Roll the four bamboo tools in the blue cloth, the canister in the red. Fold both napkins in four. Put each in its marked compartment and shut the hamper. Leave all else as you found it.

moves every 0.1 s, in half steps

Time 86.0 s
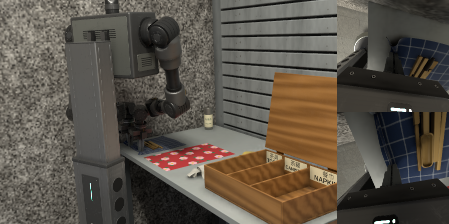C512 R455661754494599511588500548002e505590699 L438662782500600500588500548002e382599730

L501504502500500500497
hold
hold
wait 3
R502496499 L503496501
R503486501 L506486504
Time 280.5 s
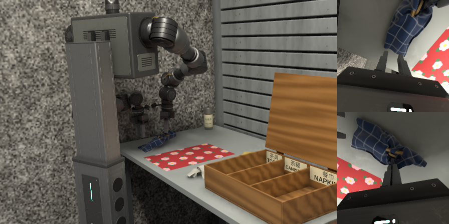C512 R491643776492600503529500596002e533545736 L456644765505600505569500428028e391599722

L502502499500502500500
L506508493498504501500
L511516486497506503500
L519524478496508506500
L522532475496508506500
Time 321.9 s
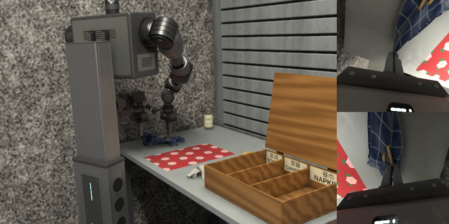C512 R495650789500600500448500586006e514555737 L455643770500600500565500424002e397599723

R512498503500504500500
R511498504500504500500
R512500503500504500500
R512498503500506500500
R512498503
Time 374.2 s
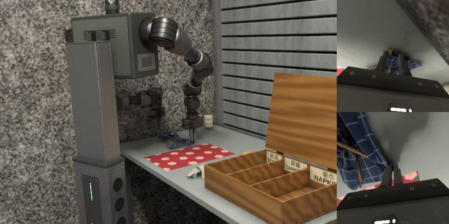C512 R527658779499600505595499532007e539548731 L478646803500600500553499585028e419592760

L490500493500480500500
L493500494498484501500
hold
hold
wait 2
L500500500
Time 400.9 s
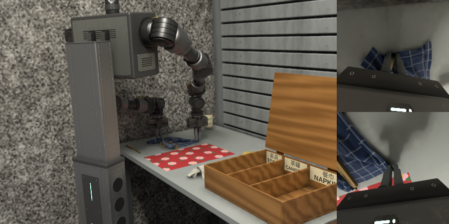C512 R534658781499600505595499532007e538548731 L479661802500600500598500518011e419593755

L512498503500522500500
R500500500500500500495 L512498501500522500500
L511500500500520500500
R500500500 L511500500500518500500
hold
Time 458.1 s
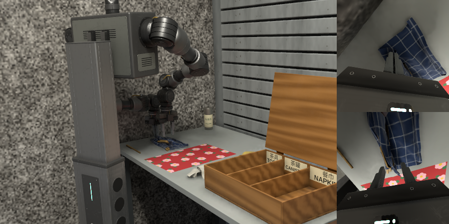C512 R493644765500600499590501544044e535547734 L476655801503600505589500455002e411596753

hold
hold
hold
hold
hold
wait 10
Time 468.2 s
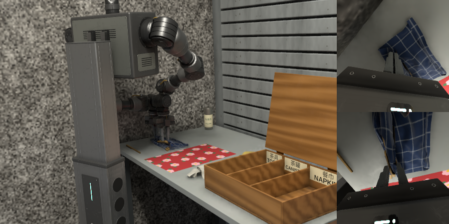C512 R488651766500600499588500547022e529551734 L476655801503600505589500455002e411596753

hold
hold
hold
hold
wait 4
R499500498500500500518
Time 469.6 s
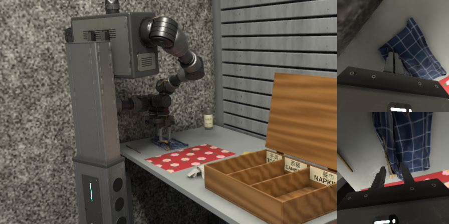C512 R488651766500600499588500547040e529551734 L476655801503600505589500455002e411596753

hold
R500500500498500505500
R500500500498500505500
R503500501498500505500
R501500502498500505500
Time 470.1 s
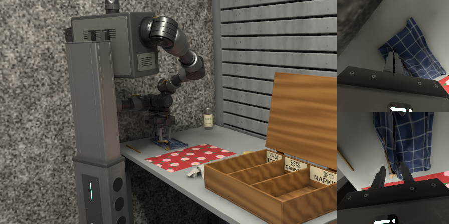C512 R488651766496600497588505547040e530551733 L476655801503600505589500455002e411596753

R500500500496500506500
R502500499496500506500
R502500499496500506500
R502500499498500505500
R500502500498500505500
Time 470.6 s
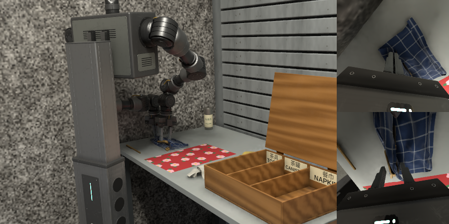C512 R488651766491599494588510547040e532551733 L476655801503600505589500455002e411596753

R502502499498500505500
R502500499498500505500
R500500500496500506500
R500500500496500506500e498494505
R500500500
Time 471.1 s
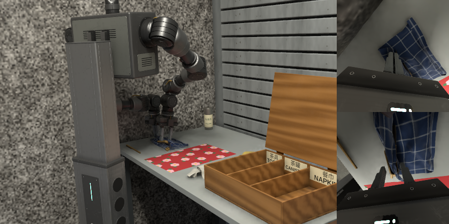C512 R489652766486599492587516547040e532551733 L476655801503600505589500455002e411596753

R503500501497500503500
R500502500496500506500
R500504500
R499510498498500505500
R497514499499500503500
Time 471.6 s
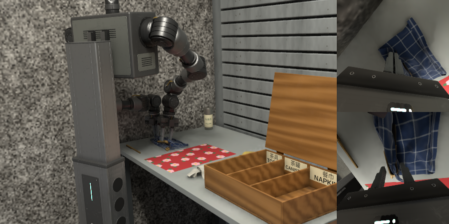C512 R489653766482598489586521546040e532551732 L476655801503600505589500455002e411596753

R497516497
R497514497
R499512498
R500510500
hold
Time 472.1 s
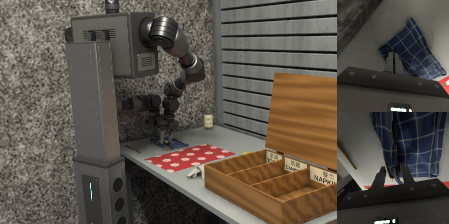C512 R488656765482598489586521546040e530553732 L476655801503600505589500455002e411596753

hold
hold
R499500498
hold
hold
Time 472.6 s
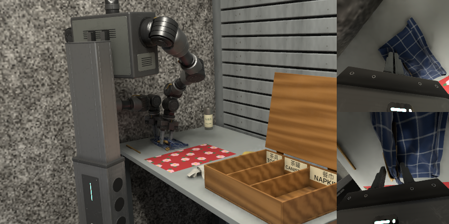C512 R488656765482598489586521546040e530554732 L476655801503600505589500455002e411596753

R500500500
hold
hold
hold
hold
hold
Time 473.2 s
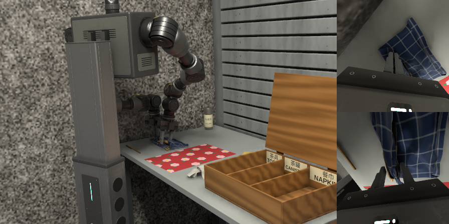C512 R488657765482598489586521546040e530554732 L476655801503600505589500455002e411596753

hold
hold
hold
hold
hold
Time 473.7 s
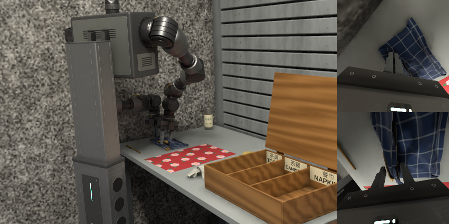C512 R488657765482598489586521546040e530554732 L476655801503600505589500455002e411596753

hold
hold
hold
hold
hold
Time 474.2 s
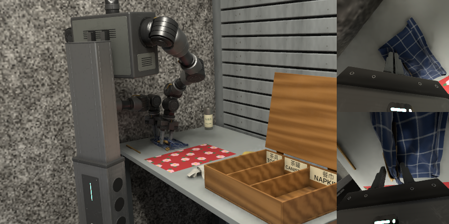C512 R488657765482598489586521546040e530554732 L476655801503600505589500455002e411596753

hold
hold
hold
hold
hold
hold
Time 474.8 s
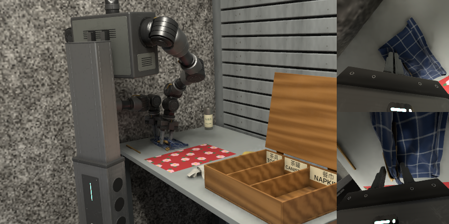C512 R488657765482598489586521546040e530554732 L476655801503600505589500455002e411596753

hold
hold
hold
hold
hold
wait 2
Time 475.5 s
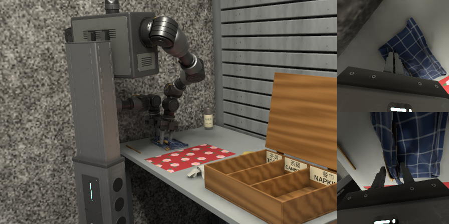C512 R488657765482598489586521546040e530554732 L476655801503600505589500455002e411596753

hold
hold
hold
hold
hold
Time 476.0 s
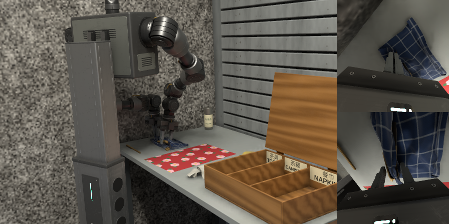C512 R488657765482598489586521546040e530554732 L476655801503600505589500455002e411596753

hold
hold
hold
hold
hold
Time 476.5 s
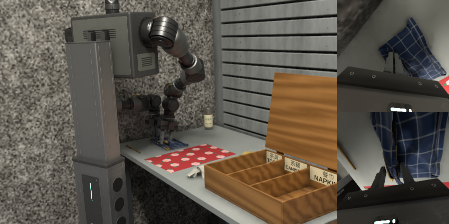C512 R488657765482598489586521546040e530554732 L476655801503600505589500455002e411596753

hold
hold
hold
hold
hold
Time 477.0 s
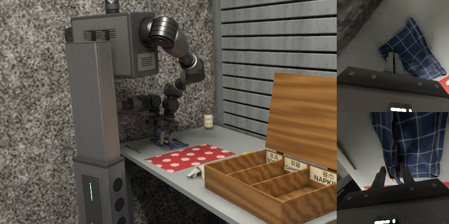C512 R488657765482598489586521546040e530554732 L476655801503600505589500455002e411596753

hold
hold
R500500500500500500460
hold
hold
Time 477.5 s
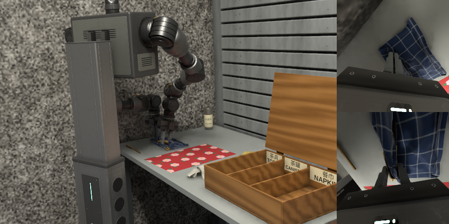C512 R488657765482598489586521546027e530554732 L476655801503600505589500455002e411596753

hold
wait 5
R501500497 L500498500
R501500493 L498494501
R504498489 L499492503
R504498489 L499492503
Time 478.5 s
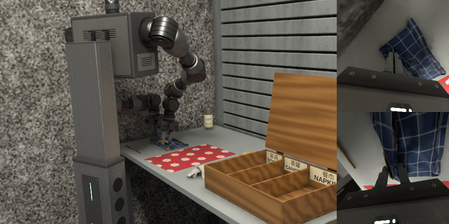C512 R489656764482598489586521546027e531554731 L475654801503600505589500455002e411596753

R506498489 L499490503
R503498488 L499490503
R505498487 L499490503
R506498489 L499492503
R506498489 L499492503
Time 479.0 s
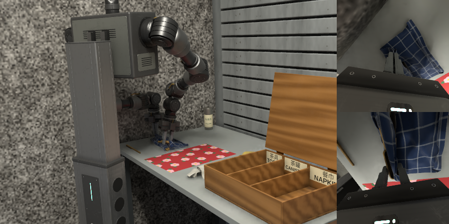C512 R490656761482598490586521546027e534554729 L475652801503600505589499455002e411596753

R503498488 L499490503
R505498487 L499490503
R507500486 L497490503
R506500484 L497492503
R504500485 L497496503501500502500
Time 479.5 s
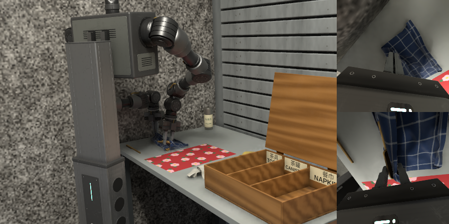C512 R491655759481598490586521546027e537554728 L475650801503600504589499455002e411596753

R506500484
R508500483
R501500502500500500500 L500500500500500500500
R498502505
R498502501497500499500
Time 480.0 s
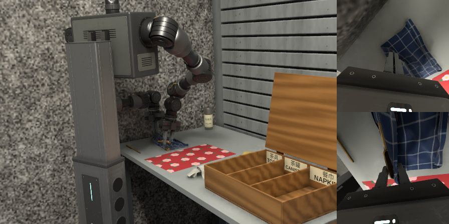C512 R491655759481598490586521546027e538554727 L475650801503600504590499455002e411596753

hold
hold
R503502497
hold
hold
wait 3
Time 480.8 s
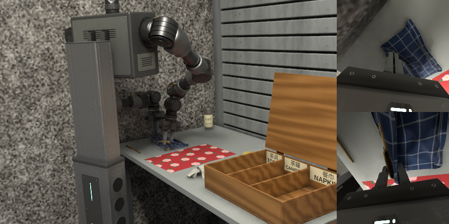C512 R491655759481598490586521546027e538554727 L475650801503600504590499455002e411595753

hold
L499498503
L499496503
L498492501
L500490500
L500488500
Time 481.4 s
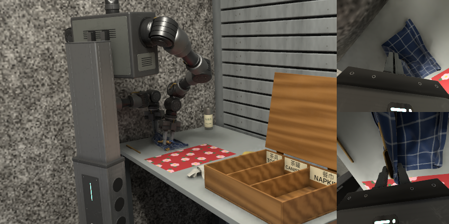C512 R491655759481598490586521546027e538554727 L475649801503600504589499455002e411596753

L500486500
L500486500
L500488500
L501488502
L500486500
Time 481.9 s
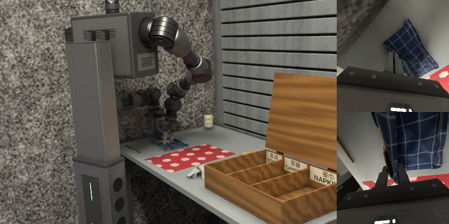C512 R491655759481598490586521546027e538554727 L476645800503600504589499455002e411595753

L500486500
L500488500
L501488502
L503486501
L502486499
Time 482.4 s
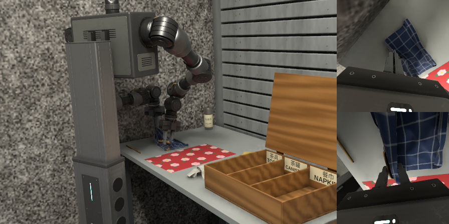C512 R491655759481598490586521546027e538554727 L476642800503600504589499455002e411595753

L502486499
L500486500
L503486501
L503486501
L503486501
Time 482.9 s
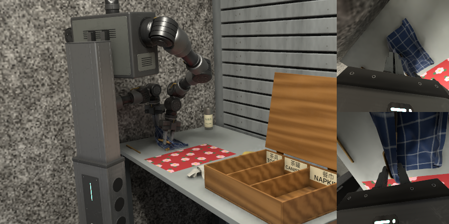C512 R491655759481598490586521546027e538554727 L476639799503600504589499455002e412595753

L502486499
L502484499
L501484502
L501486502
L503486501
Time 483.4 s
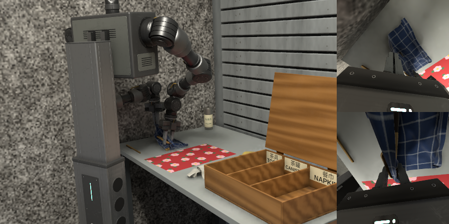C512 R491655759481598490586521547027e538554727 L477636799503600504590499455002e412595753

L503486501
L503484501
L503484501
L503484501
R502504495 L501486502
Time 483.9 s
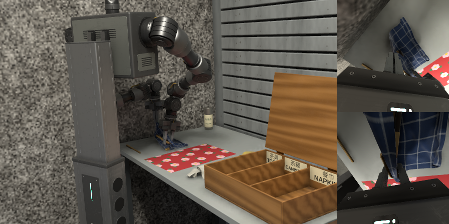C512 R491655759481598490586521547027e538554727 L477633798503600504589499455002e413595754

L501486502
L501486502
L501486502
L501490502
L502492504
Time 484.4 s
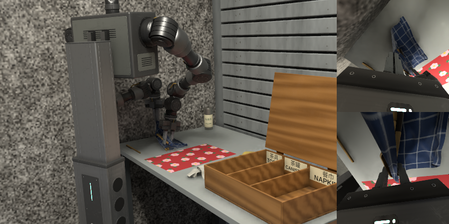C512 R491655759481598490586521547027e538554727 L478631798503600504589499455002e413595754

hold
hold
hold
hold
hold
hold
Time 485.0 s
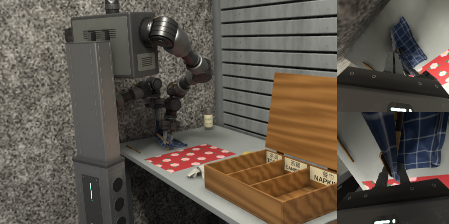C512 R491655759481598490586521547027e538554727 L478631798503600504589499455002e413595754

hold
hold
hold
hold
hold
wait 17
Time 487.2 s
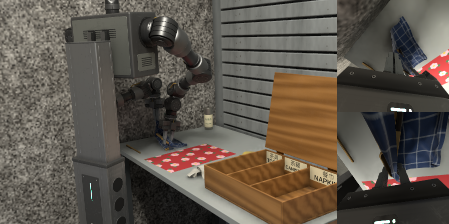C512 R491655759481598490585521547027e538554727 L478631798503600504589499455002e413595754

hold
hold
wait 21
R503504492
R505504491
R506504489
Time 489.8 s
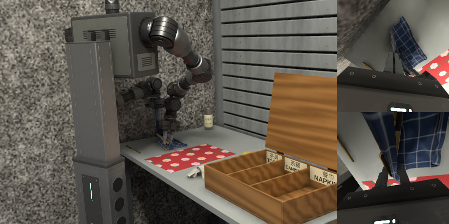C512 R491655759481598491585521547027e538554727 L478631798503600504589499455002e413595754

hold
R503506488
R503506488
R505506487
R505504487
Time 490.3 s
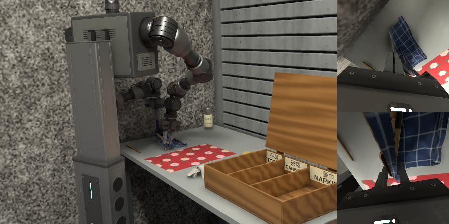C512 R491655758481598491585521547027e539554726 L478631798503600504589499455002e413595754

R505506487
R505506487
R506506484
R506506484
R506508484
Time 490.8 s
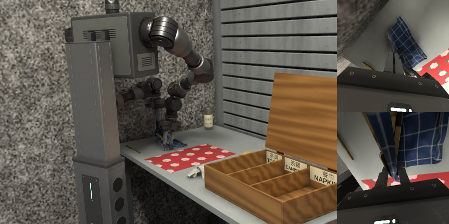C512 R491654757481598491585521548027e540554726 L478631798503600503589499455002e413595754

R500500500500500500500 L500500500500500500500
hold
hold
hold
hold
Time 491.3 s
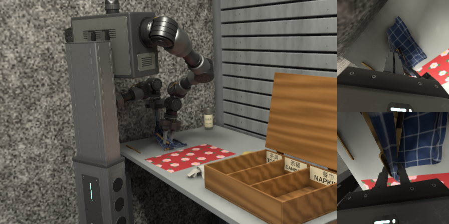C512 R491654757481598492585521549027e540554726 L478631797503600503590499455002e414595754

hold
hold
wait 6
L499498503
L499500503
R502502495500504500500 L500502504
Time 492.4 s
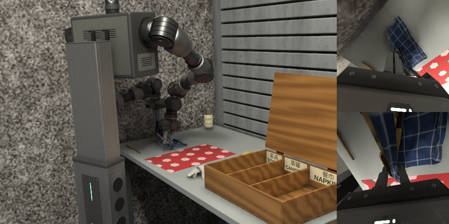C512 R491654757481598492585521549027e540554726 L478631797503600503590499455002e413595754

R502502495502504499500 L498504505
R503504497502504499500 L499506507
R503504497503504501500 L499508507
R500502496504504500500 L499510507
R500502496504504500500 L496510506
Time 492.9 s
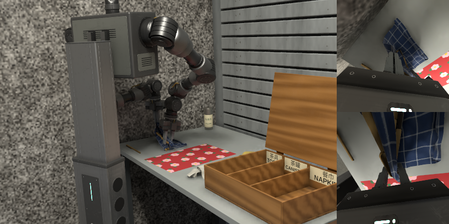C512 R491654757481598496585519549027e542554724 L478634798503600503590499455002e413595754

R502504495504504498500 L496510506
R502502495503504501500 L499510507
R502502495503504501500 L499510507
R501502497504504500500 L499508507
L498510505
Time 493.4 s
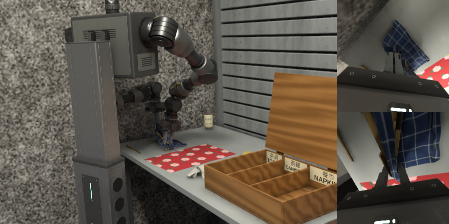C512 R491654758480598502585516549027e544555722 L477637799503600503589499455002e413595754

R502504495504504500500 L498510505
R502502495504504500500 L496510506
R502502495504504500500 L499510507
R503502497503502501500 L499510507
R501502497503502501500 L499510507
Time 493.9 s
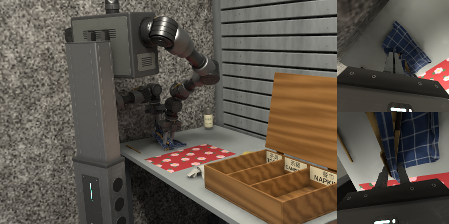C512 R491654757480598506586515549027e546556720 L477640800503600503590499455002e413595754

R500502496504504500500 L498510505
R502502495504504500500 L498510505
R502502495504504500500 L498510505
R503502497504504500500 L498510505
R502502495504502500500 L501512506
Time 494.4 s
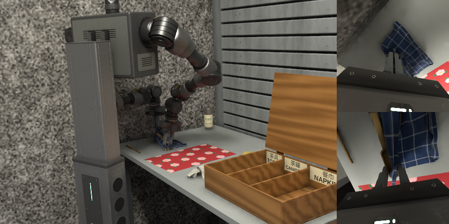C512 R491654758480597511586512549026e548556717 L477643801503600503590499455002e413595753

R503502497504502500500 L499512507
R500502496504504500500 L498512505
R502502495504504500500 L498510505
R502502495504502500500 L500510504
R500502496504502500500 L500510504
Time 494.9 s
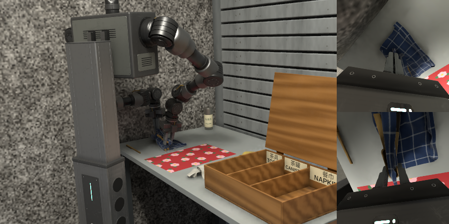C512 R491654757480597515587511549026e550557715 L477646801503600503590499455002e413595753

R501502497504502500500 L500512504
R501502497504502500500 L498512505
R501500497506502499500 L500512504
R501500497506502499500 L499512503
R501500497506502499500 L499512503
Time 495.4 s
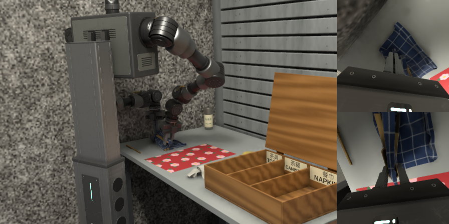C512 R491654757480596520587508549026e552558713 L477649802503600503589499455002e413595754

L499510503
R501502497503502501500 L499508503
R501502497503502501500 L499506503
L499504503
hold
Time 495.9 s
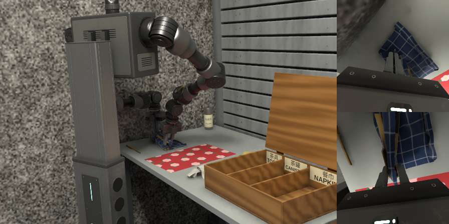C512 R491655757479595523587507548026e552559711 L477651802503600503589499455002e413595753

hold
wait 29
L501502502
L503504501
L506506499
L508508499
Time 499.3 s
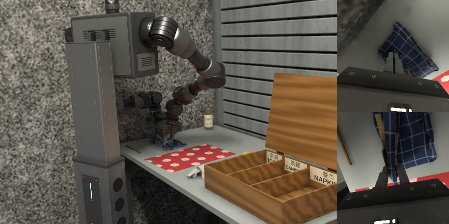C512 R491655757480595522587507548026e552559711 L477651801503600503589499455002e413595753

L512510497
R499498498 L514512496
L514514496
L512514497
L511514500
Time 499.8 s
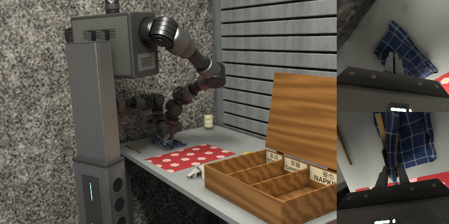C512 R491654757480595522587507548026e552559711 L480655800503600503589499455002e415594754

L509514500
L507512501
L507510501
L504506500
L502504499
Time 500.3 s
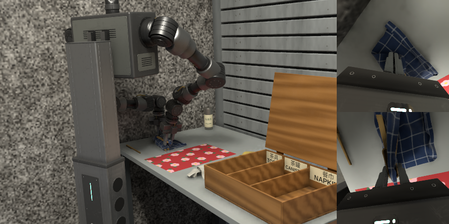C512 R491655757480595522587507548026e552559711 L482657800503600503590499455002e417594755

hold
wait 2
L501498502500500500522
L502496504
L502496504
L499494503
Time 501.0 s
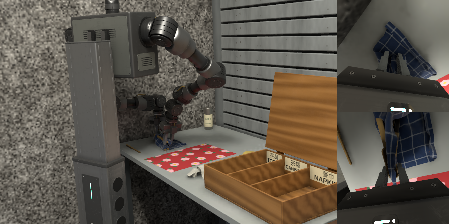C512 R491654757479595523587507549026e552559711 L482656801503600503590499455024e417593755

L499490503
L500490504
L500492504
hold
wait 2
R500500500
